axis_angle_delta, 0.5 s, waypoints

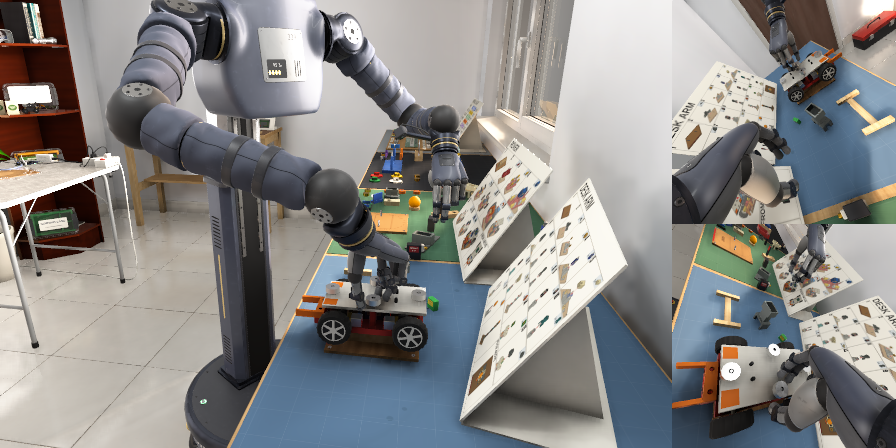R 557 -178 855, 0 0 -100, 1 100 0, 37, tips 15 21 124, 24 73 125, 6 73 125, -10 41 66, -21 39 60. L 449 169 895, 0 0 -100, -67 74 0, 37, tips 14 -20 125, 23 -73 125, 7 -73 125, -10 -40 66, -21 -39 59. Base. Camera 996 -687 1216, -68 66 -33, 70 72 0

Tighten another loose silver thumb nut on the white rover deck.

right position: 0.3 0.1 0.1; rotation: 0.00 0.00 1.00 55.3; gripper: 3.7; thumb: 0.0 0.0 0.0; middle: 0.0 0.0 0.0; ring: 0.0 0.0 0.0; little: 0.0 0.0 0.0
left position: 0.0 0.0 0.0; rotation: -0.76 0.63 -0.13 0.1; gripper: 3.7; thumb: 0.0 0.0 0.0; ring: 0.0 0.0 0.0; little: 0.0 0.0 0.0
base: 0.0 0.0 0.0
